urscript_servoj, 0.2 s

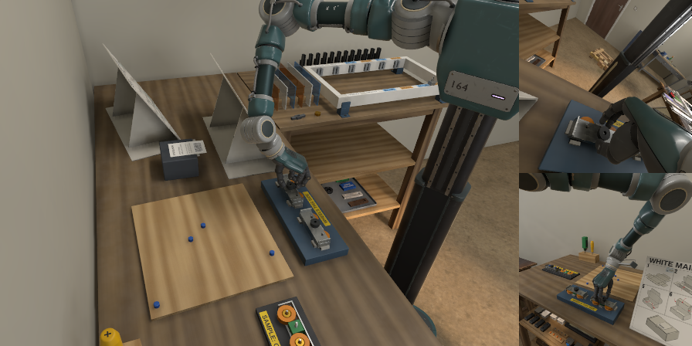R joints 60 82 -110 103 111 -62 -131, 223 -346 62, -1 1 -100, -72 70 1, 26, tips 14 27 123, 24 68 125, 6 68 125, -10 42 56, -22 41 51. Torso joints 883. Base. Camera 968 119 754, -63 -49 -60, -64 77 4
servoj([1.0415, 1.4301, -1.9117, 1.8013, 1.9339, -1.0848, -2.2846])
rq_move(185)
set_thumb([0.014, 0.027, 0.123])
set_index([0.024, 0.068, 0.125])
set_middle([0.006, 0.068, 0.125])
set_ring([-0.010, 0.042, 0.056])
set_little([-0.022, 0.041, 0.051])
set_torso([0.883])
set_base([0.000, 0.000, 0.0000])

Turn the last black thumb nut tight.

servoj([1.0720, 1.3354, -1.9195, 1.8475, 1.7015, -1.2707, -2.4301])
rq_move(184)
set_thumb([0.014, 0.026, 0.124])
set_ring([-0.010, 0.041, 0.059])
set_little([-0.021, 0.041, 0.051])
set_base([0.000, 0.000, 0.0003])
